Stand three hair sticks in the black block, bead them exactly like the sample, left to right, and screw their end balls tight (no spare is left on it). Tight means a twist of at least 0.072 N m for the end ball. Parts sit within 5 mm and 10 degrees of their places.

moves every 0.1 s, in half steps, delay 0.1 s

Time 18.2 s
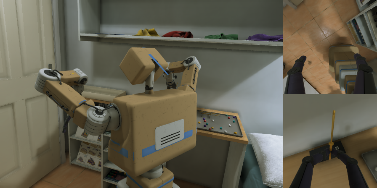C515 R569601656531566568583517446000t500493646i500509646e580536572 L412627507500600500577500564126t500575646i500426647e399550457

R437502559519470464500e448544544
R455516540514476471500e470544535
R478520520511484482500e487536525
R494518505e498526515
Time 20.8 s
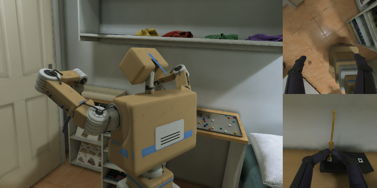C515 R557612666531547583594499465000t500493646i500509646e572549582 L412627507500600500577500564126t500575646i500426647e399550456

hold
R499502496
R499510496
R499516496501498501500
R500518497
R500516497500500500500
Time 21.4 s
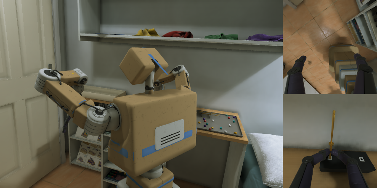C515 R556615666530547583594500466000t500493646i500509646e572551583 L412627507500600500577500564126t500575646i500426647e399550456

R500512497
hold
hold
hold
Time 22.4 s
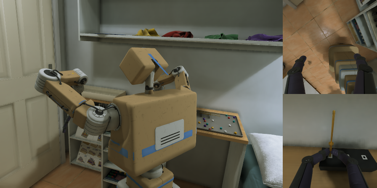C515 R556618666530547583594500466003t500492646i500511646e571552584 L412627507500600500577500564126t500575646i500426647e399550456

Rt500489500i500509500
Rt500491500i500506500
Ri500503500
R499494496t500499500
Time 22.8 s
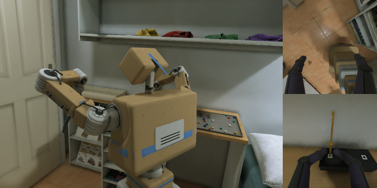C515 R556618666530547583594500466020t500482646i500518646e571552584 L412627507500600500577500564126t500575646i500426647e399550456

R497486487
R492474473
R487452455
R483430445498504504500e504464480
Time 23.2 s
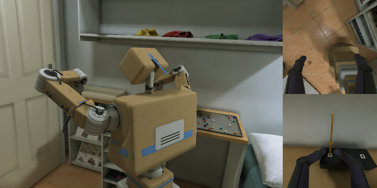C515 R555615663530547583594500466020t500482646i500518646e572548582 L412627508500600500577500564126t500575646i500426647e399550456

R493406456492514518500e510448469
R506392471484524533500e511436458
R518390478479532543500e508436452
R533402476477536550500e514452458
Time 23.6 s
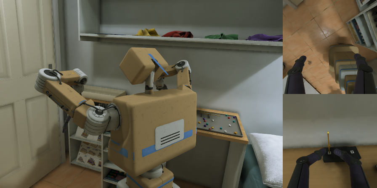C515 R555596655530558576589512455020t500482646i500518646e575536574 L412627507500600500577500564126t500575646i500426647e399550457

R553444466477538553500e533468465
R574486453477536553500e557482468
R590512444479532546500e577492463
R591520440482526537500e580498458
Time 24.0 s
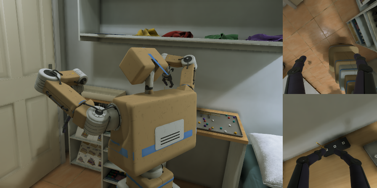C515 R567588647522579557565532431020t500482646i500518646e588532565 L412627507500600500577500564126t500575646i500426647e399550457

R593524439482528537500e581504455
R591524440481530541500e575510455
R593526439478532544500e569514452
R594524437479532543500e562516453
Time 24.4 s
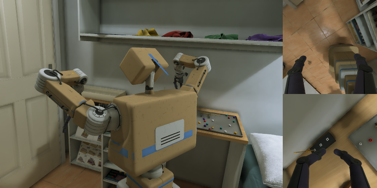C515 R586594635507590543540537416020t500482646i500518646e606534555 L412627507500600500577500564126t500575646i500426647e399550457

R594526437479532543500e558520454
R594526437479532543500e550524460
R596528439478532544500e540524467
R597528438478530544500e530522476
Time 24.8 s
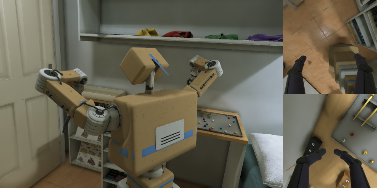C515 R605600622485594530508531405020t500482646i500518646e618539545 L412627507500600500577500564126t500575646i500426647e399550457

R596528436479530543500e522522491
R593530436479532543500
R588536440479530543500
R583544445481528539500
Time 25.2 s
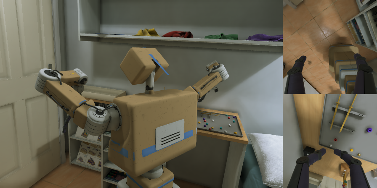C515 R624607609460589522479515403020t500482646i500518646e622545545 L412627507500600500577500564126t500575646i500426647e399550457

R563550457484520527500
R540554470491512516500
R518542484495506507500
R506528492
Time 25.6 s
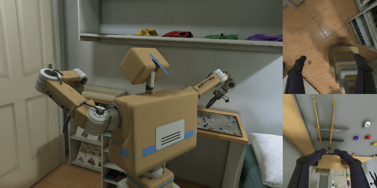C515 R635617602447582520465501406020t500482646i500518646e625553550 L412627507500600500577500564126t500575646i500426647e398550456

R499512496
hold
R499498499
hold
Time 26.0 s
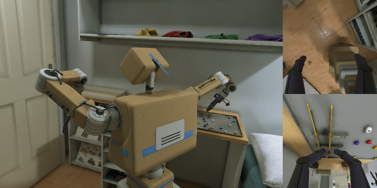C515 R636620602447582520464500407020t500482646i500518646e625555550 L412627507500600500577500564126t500575646i500426647e399550457

hold
hold
R500508497
R503520497
R503528497
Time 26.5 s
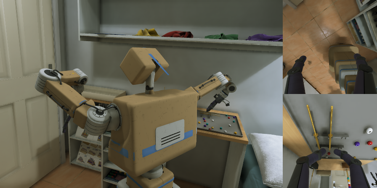C515 R636623602447583520464500407020t500482646i500518646e626556550 L412627507500600500577500564126t500575646i500426647e399550457

R501528499500498500500
R500526497
R499520499
R499510499
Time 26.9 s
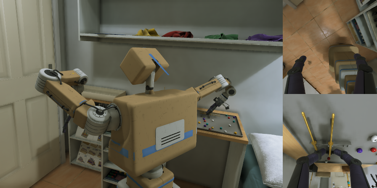C515 R636629602447582519465500406020t500482646i500518646e627560550 L412627507500600500577500564126t500575646i500426647e399550457

R500500497
hold
Rt500505500i500496500
hold
Rt500505500i500496500
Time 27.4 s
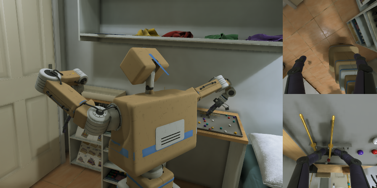C515 R636629602447583520465500406016t500484646i500517646e627560550 L412627507500600500577500564126t500575646i500426647e399550457

Rt500505500i500496500
Rt500505500i500496500
Rt500505500i500496500
Rt500505500i500496500
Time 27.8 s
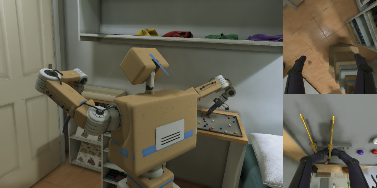C515 R636629602447583520465500406005t500490646i500512646e627560550 L412627507500600500577500564126t500575646i500426647e399550457

Rt500502500i500496500
Rt500503498i500495498
Rt500509495i500486493
Rt500515492i500478488
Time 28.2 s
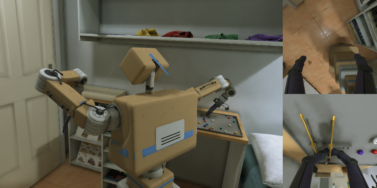C515 R636629602447583520465500406001t500492646i500510646e627560550 L412627507500600500577500564126t500575646i500426647e399550457

Rt500515492i500478488
Rt500515492
hold
hold
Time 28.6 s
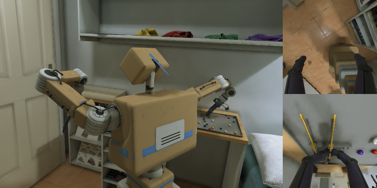C515 R636629602447583520465500406000t500493645i500509646e627560550 L412627507500600500577500564126t500575646i500426647e399550457

R500482497
R497464500
R484442512505492490500
R466430528510484481500
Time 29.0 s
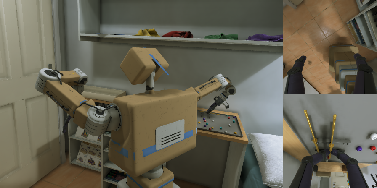C515 R635623603449584519467502406000t500493645i500509646e625555550 L412627507500600500577500564126t500575646i500426647e399550457

R443434548516474467500
R427446562519466459500
R424452568523464453500
R421454570524464452500
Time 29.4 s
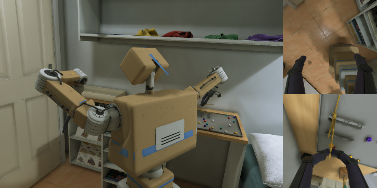C515 R622612615470593521492520402000t500493645i500509646e621545547 L412627507500600500577500564126t500575646i500426647e399550457

R421454570524462452500
R420454569524462452500e450462528
R420456569525462453500
R422458566524464455500
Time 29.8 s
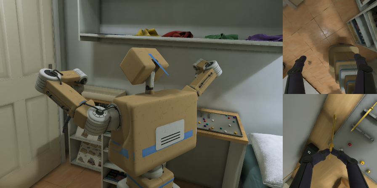C515 R606603631496595532528532409000t500493645i500509646e611536552 L412627507500600500577500564126t500575646i500426647e399550457

R422456569523462453500
R420458569523462453500e427474541
R421460568524462455500e437492543
R425460566524464455500e438502545
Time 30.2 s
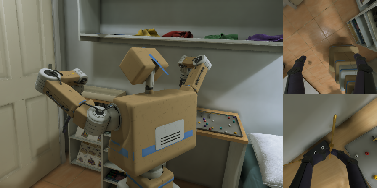C515 R590595646516586548561530427000t500493645i500509646e596530560 L412627507500600500577500564126t500575646i500426647e399550457

R422464569524464455500e433510549
R425476566522464456500e441518548
R436508554523460450500e466534546
R452536540526458448500e492542542
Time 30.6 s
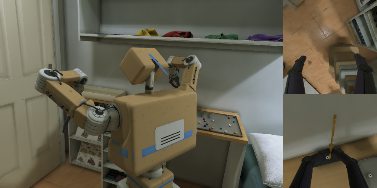C515 R575591660528570566586514450000t500493645i500509646e584534569 L412627507500600500577500564126t500575646i500426647e399550457

R473558521521468460500e501540534
R488562508513482478500
R497548500
R500526497
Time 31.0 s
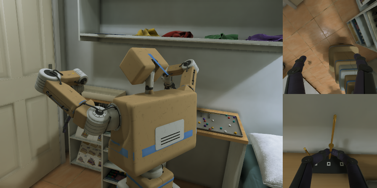C515 R571603664529557577594500465000t500493645i500509646e585540574 L412627507500600500577500564126t500575646i500426647e399550456

R502510496
hold
R500498497
hold
hold
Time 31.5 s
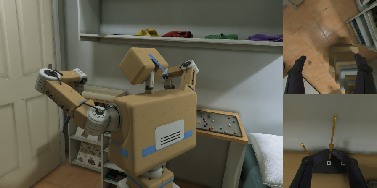C515 R571605664529557577594500465000t500493645i500509646e585541575 L412627507500600500577500564126t500575646i500426647e399550456

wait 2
R496498490501498499500
R492502485
R492506485
R494508490
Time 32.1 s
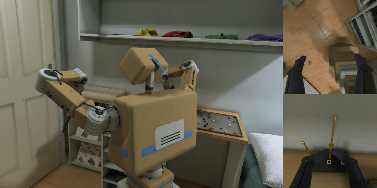C515 R570605663528556578594500466000t500493645i500509646e585541575 L412627507500600500577500564126t500575646i500426647e399550456

R498510494500500497500
R500510497
R500510497
R502510496
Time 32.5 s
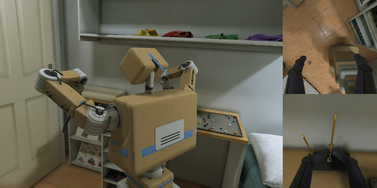C515 R569608662529556578594499466000t500493645i500509646e584542576 L412627507500600500577500564126t500575646i500426647e399550457

R502510496
R499510496
hold
R500498497
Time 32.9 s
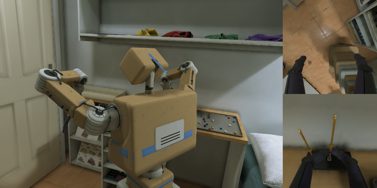C515 R569611662529556578594499466000t500493645i500509646e583543576 L412627507500600500577500564126t500575646i500426647e399550456

hold
hold
R500496497
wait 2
R500502497
R497510497500502503500
R499516496
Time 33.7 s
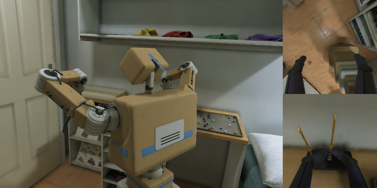C515 R569612662529556578594499466000t500493645i500509646e583543577 L412627507500600500577500564126t500575646i500426647e399550456

R500518497500500500500
R500514497
R500510497
R500504497
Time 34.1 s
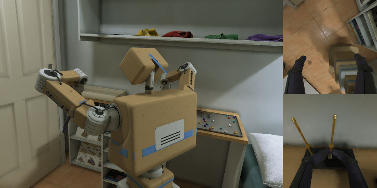C515 R569616662529556577594499465000t500493645i500509646e582545578 L412627507500600500577500564126t500575646i500426647e399550456

hold
hold
hold
Rt500507497i500488495
Rt500501500i500499500
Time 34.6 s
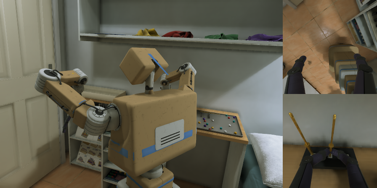C515 R569617662529556577594499465000t500493645i500509646e582545578 L412627507500600500577500564126t500575646i500426647e399550456

Rt500498500i500502500
Rt500496500i500504500
Rt500491500i500507500
Rt500490500i500508500
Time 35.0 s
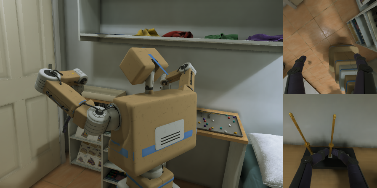C515 R569617662529556577594499465006t500490646i500512646e582545578 L412627507500600500577500564126t500575646i500426647e399550456

Rt500494500i500504500
hold
R498490491
R494480481
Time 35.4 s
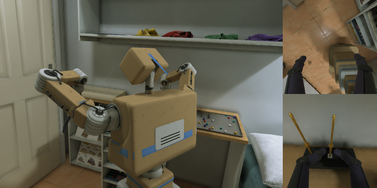C515 R569617662529556577594499465020t500482646i500518646e582545578 L412627507500600500577500564126t500575646i500426647e399550456

R488462468
R486440454
R489414454497508508500
R498398464489522523500
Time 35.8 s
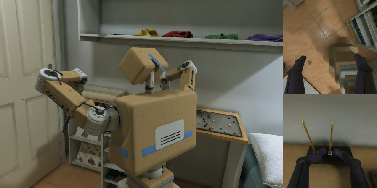C515 R567608655529556578594500466019t500482646i500518646e584538573 L412627507500600500577500564126t500575646i500426647e399550456

R511392477482534537500
R527396479477542547500
R545426473477546553500
R564470464477546553500e522490480
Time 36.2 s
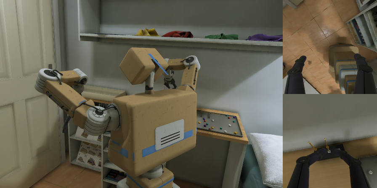C515 R570588650527573562580518443019t500482646i500518646e587531566 L412627507500600500577500564126t500575646i500426647e399550457

R583502455477544550500e541494474
R592518450481536541500e553498466
R595526447482532537500e560508468
R594530446482534537500e557516471
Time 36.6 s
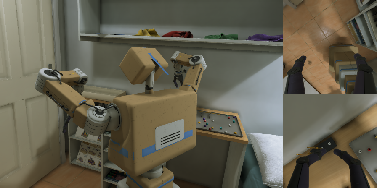C515 R588590640515589543551530420019t500482646i500518646e599531559 L412627507500600500577500564126t500575646i500426647e399550457

R591530449482536540500e549518477
R591530449481538541500e539516481
R592530447479538543500e532518488
R594530446479538543500e526524499
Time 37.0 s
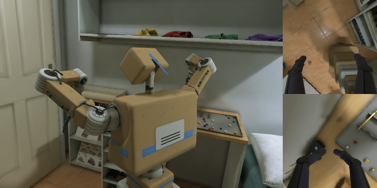C515 R607597630496596529518529406019t500482646i500518646e609535553 L412627507500600500577500564126t500575646i500426647e399550457

R592532447481536541500e519528510
R594534446481536541500
R592538447481536541500
R591546449481538541500
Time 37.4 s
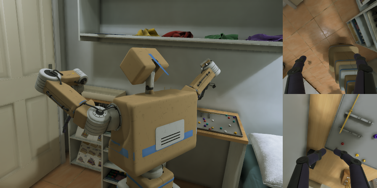C515 R626605619472594520485516402019t500482646i500518646e613544557 L412627507500600500577500564126t500575646i500426647e399550456

R570550459484530533500
R549556467487520522500
R524550482494510511500
R506532492
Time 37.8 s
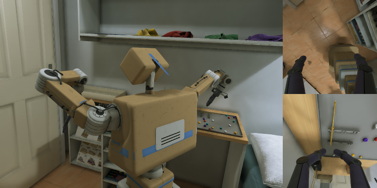C515 R639616612456588517465501406019t500482646i500518646e618558562 L412627507500600500577500564126t500575646i500426647e398550456

R500516494
R499506496
hold
R499498499
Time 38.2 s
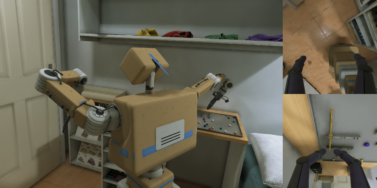C515 R639620611455588517464500407019t500482646i500518646e619559562 L412627507500600500577500564126t500575646i500426647e398550456

hold
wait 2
R499508496
R499520496
R500528497500498500500
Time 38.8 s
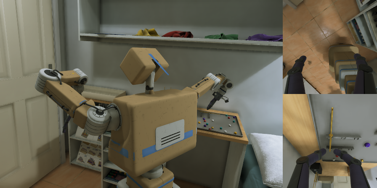C515 R639622611455588517464500407019t500482646i500518646e619560562 L412627507500600500577500564126t500575646i500426647e398550456

R500528497
R500526497
R500520497500500500500
R499510496
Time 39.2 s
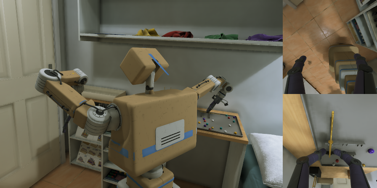C515 R639628611455588517465500406019t500482646i500518646e620563563 L412627507500600500577500564126t500575646i500426647e398550456

hold
hold
Rt500504500i500496500
hold
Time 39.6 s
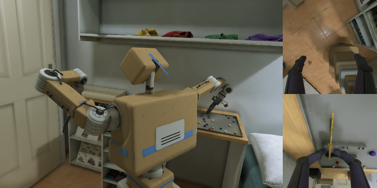C515 R639629611455588517465500406019t500482646i500518646e620564562 L412627507500600500577500564126t500575646i500426647e398550456

Rt500504500i500496500
Rt500504500i500496500
Rt500504500i500496500
Rt500504500i500496500
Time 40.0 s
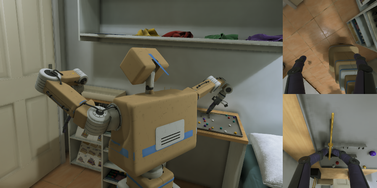C515 R639629611455588516465500406009t500488646i500513646e620564562 L412627507500600500577500564126t500575646i500426647e398550456

Rt500504500i500496500
Rt500504500i500496500
Rt500501500i500499500
Rt500505497i500490496
Rt500511494i500482491
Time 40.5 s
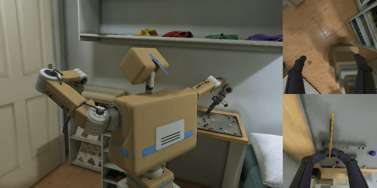C515 R639629611455588517465500406003t500491646i500510647e620564562 L412627507500600500577500564126t500575646i500426647e398550456

Rt500515492i500477487
hold
Rt500515493
Ri500479489
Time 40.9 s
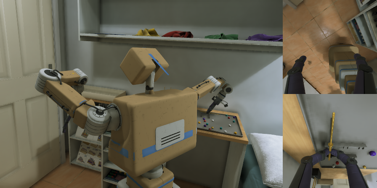C515 R639629611455588516465500406000t500492645i500508646e620564562 L412627507500600500577500564126t500575646i500426647e398550456

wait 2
R500482497
R497464500501498499500
R484440509505492490500
R466426525510484478500
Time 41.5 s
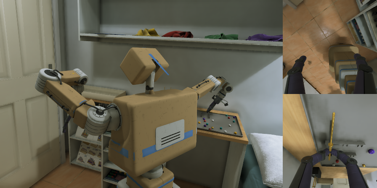C515 R639625612456588517466501406000t500492645i500508646e619559562 L412627507500600500577500564126t500575646i500426647e398550456

R444430542518472463500
R426440555523460450500
R421446559524456446500
R423446564527456444500
